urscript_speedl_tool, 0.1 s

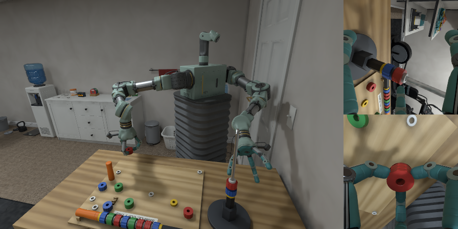R -251 518 818, -1 100 0, 18 0 98, 35, tips 0 -26 132, 22 13 132, -21 13 131. L 294 463 550, -10 50 -86, 45 -75 -48, 142, tips 0 82 147, 71 -41 147, -71 -41 147. Base. Camera 671, -1 35 94, 100 4 0

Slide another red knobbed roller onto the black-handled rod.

speedl(in_tool([-0.179, -0.091, -0.124, -0.01, 0.02, -0.06]), a=5) # right
rq_move(218) # right
set_thumb([0.000, 0.000, 0.000]) # right
set_index([0.000, 0.000, 0.000]) # right
set_middle([0.000, 0.000, 0.000]) # right
speedl(in_tool([0.000, 0.000, 0.000, 0.00, 0.00, 0.00]), a=5) # left
rq_move(0) # left
set_thumb([0.000, 0.000, 0.000]) # left
set_index([0.000, 0.000, 0.000]) # left
set_middle([0.000, 0.000, 0.000]) # left
set_base([0.000, 0.000, 0.00])
